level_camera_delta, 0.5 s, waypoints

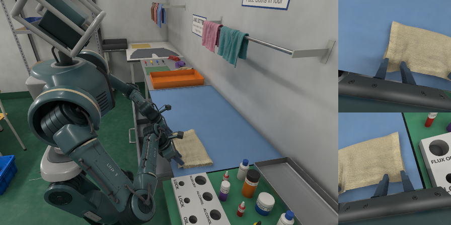R 49 640 645, 56 82 12, 20 0 -98, 33. L 9 639 831, 56 82 12, 22 0 -98, 33. Base. Camera 1472, 0 52 86, 100 0 0

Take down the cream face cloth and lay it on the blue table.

R500512498500499500500 L498512503500501501500 B500500500
